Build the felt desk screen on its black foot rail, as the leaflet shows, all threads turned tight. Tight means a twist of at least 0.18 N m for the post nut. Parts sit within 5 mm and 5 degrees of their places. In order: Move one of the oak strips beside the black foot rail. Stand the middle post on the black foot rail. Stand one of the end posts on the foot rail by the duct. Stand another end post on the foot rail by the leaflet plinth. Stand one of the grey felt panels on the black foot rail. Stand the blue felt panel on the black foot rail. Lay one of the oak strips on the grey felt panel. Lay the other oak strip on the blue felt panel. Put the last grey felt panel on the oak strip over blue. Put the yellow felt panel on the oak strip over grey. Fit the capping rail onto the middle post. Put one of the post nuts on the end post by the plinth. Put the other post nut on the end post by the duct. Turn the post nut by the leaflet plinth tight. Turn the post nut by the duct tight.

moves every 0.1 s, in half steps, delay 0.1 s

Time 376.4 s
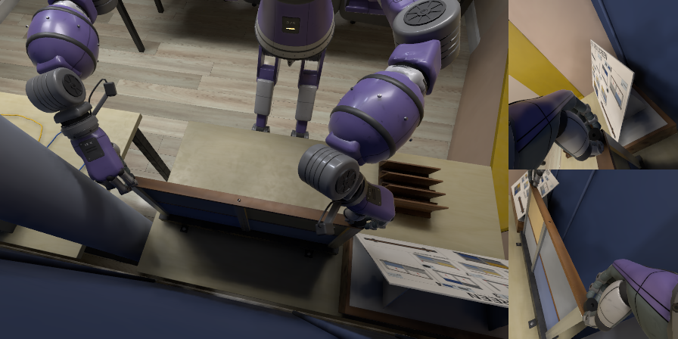C565 R421645310500600500541500409018t514531624i524564625m506564625r490540565e406594405 L549645284500600500401500514016t515469624i525437626m506438625r490459564e569585346

R502500500500560500500r500500497 L502498500500586500500t501485495i497509497m500507497r500500497
R502500502500570500500m499488495r500500497 L500498502500598500500t501486496e593470524
R502500500500576500500t504526490i498487496m499487494 L500498502500602502500t501481494i498511497m500508497r500500497
R502500500500578500500t505529488i498485495m499485493r500500497 L500500502500600502500t501476492i498513496m500509496e594488532
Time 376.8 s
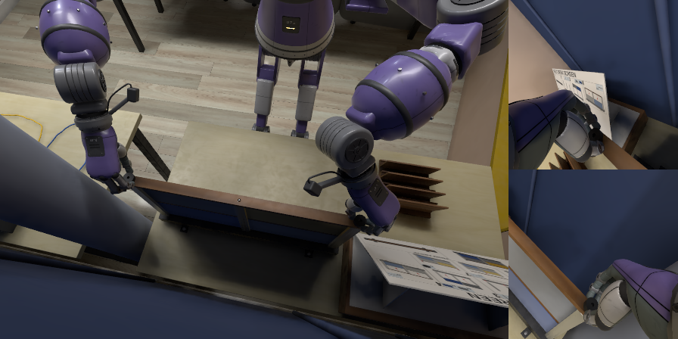C565 R422645311500600500497500400017t514532624i523564625m506563625r490540561e405588407 L549645284500600500428500570017t516470624i523437626m506438625r490459560e584580349

R502500500500582500500t505531486i498484494m499484492r500501497 L500500500500600502500t501473490i498515495m500511495r500499497
R502500500500586500500t505533485i498484494 L500500500500600500500t501474490
R502500498500588500500t505532486r500501498e538478447 L502500500500602500500t500479492i498513495m500509496r500499498e572520530
R502500498500584500500t505531487r500501498 L502500500500594500500t500478492i498514495r500499498
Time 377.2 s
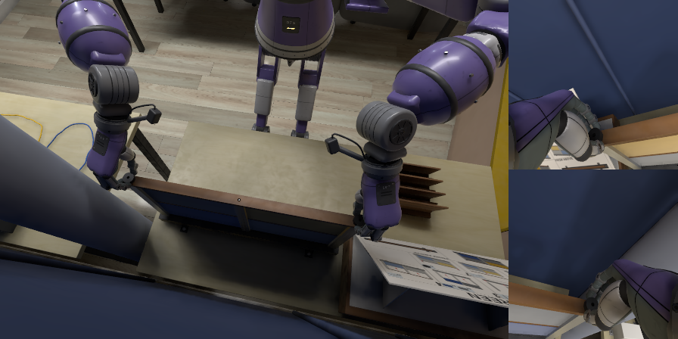C565 R422645310500600500441500419016t514533624i524563625m506563625r490541558e409584402 L550645284501600500494500600016t516469624i524437626m506439625r490458557e603580355

R500498498500584500500 L500498500500590502500t499479493i498513496m500508497
R500500500502584500500t505529488i497486495m500485494r500501499e555494437 L500498500500586502500t498476491i498515495m500509496r500499499
R500500500502586500500t505528488m500486494r499501499 L500500498500582500500t496476491
R500500500502586500500t506527489i497487496 L500500500500578500500t494477491i498516494
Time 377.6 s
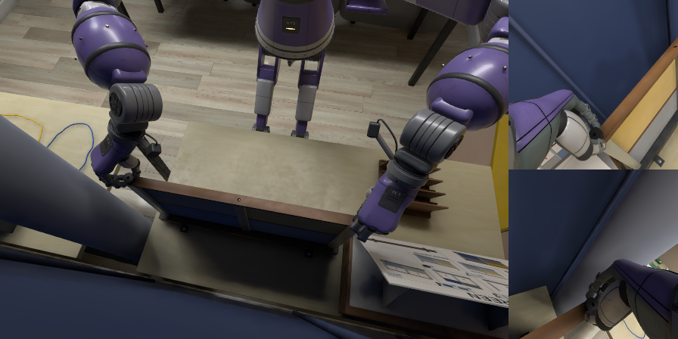C565 R422645310500600500405500468016t512532624i524563625m506564625r490542556e419581390 L550645284500600501555499584015t521469624i523436626m505441624r490457556e612586359

R500500500502584500500t509526490i497488496 L498500502500574500500t491477491m501505497
R500500500500576500500t512525491 L496500502500564500500t489478491i500515495m501502499e478524482
R500500500500568500500t514524492i498491497m499485494 L494500505500554500500t486477491
R502500502500542500500t515523492 L493500507502534500500t487476490i500520493m500499500
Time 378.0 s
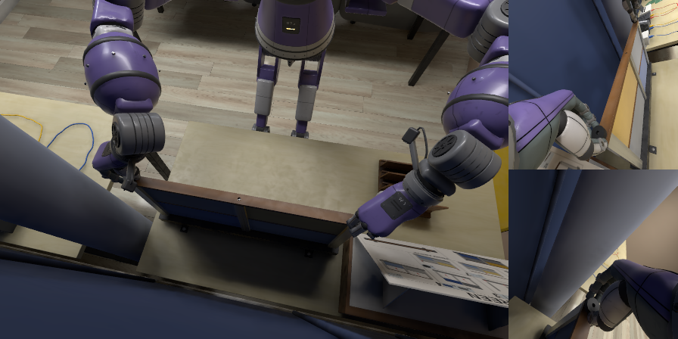C565 R422645310500600500403500525016t507532623i523562624m507565625r489543556e431585378 L551645283500600499587500550014t518468624i522433626m506445622r490457556e610593357

Rt516523492m499485494 Lt504480493i499516495m499503498
R500500502t509521492i499494498 L495498511502506498500t508494498i499511496m499503498
Lt508495499i499508498m500506498
Rt505517494i499495498m498487495 Lt508495499
